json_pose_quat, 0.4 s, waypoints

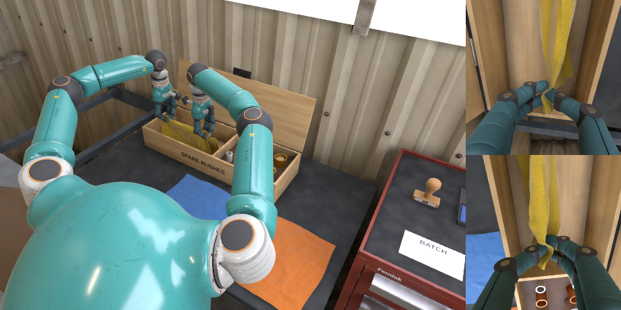R 596 84 111, 7 -2 -100, 98 -21 7, 0, tips 0 -3 145, 12 10 148, -12 10 148. L 649 260 109, 11 -2 -99, -97 21 -11, 0, tips 0 11 144, 12 -1 146, -12 -3 144. Base. Camera -280 -339 789, 74 27 -62, 36 -93 2
{"right": {"position": [0.596, 0.084, 0.111], "rotation": [0.029, 0.776, 0.630, 0.023], "gripper": 0.000, "thumb": [0.000, -0.003, 0.145], "index": [0.012, 0.010, 0.148], "middle": [-0.012, 0.010, 0.148]}, "left": {"position": [0.649, 0.260, 0.109], "rotation": [0.036, -0.628, 0.776, -0.040], "gripper": 0.000, "thumb": [0.000, 0.011, 0.144], "index": [0.012, -0.001, 0.146], "middle": [-0.012, -0.003, 0.144]}, "base": [0.000, 0.000, 0.000]}

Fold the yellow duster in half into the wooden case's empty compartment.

{"right": {"position": [0.589, 0.085, 0.140], "rotation": [0.021, 0.777, 0.630, 0.016], "thumb": [0.000, 0.010, 0.139], "index": [0.012, 0.003, 0.146], "middle": [-0.012, 0.002, 0.145]}, "left": {"position": [0.633, 0.263, 0.138], "rotation": [0.023, -0.629, 0.777, -0.023], "thumb": [0.000, 0.002, 0.141], "index": [0.012, 0.010, 0.141], "middle": [-0.012, 0.002, 0.142]}}
